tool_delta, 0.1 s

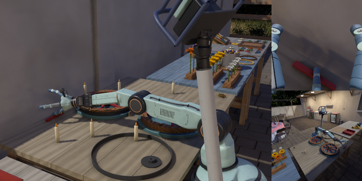R -496 656 1575, -97 15 17, 19 17 97, 142, tips 0 -82 147, 70 41 146, -70 40 146. Base. Camera 753, 0 34 94, 100 -1 0

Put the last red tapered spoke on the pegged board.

R497501500t500500500i500500500m500500500 B500500500
